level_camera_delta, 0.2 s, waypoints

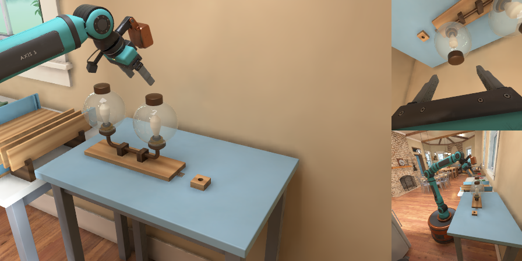R -172 350 1075, 42 80 42, -70 0 71, 90. Base. Camera 698, 0 44 90, 100 1 0

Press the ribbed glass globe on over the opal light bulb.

R491490491500500500500 B501500500
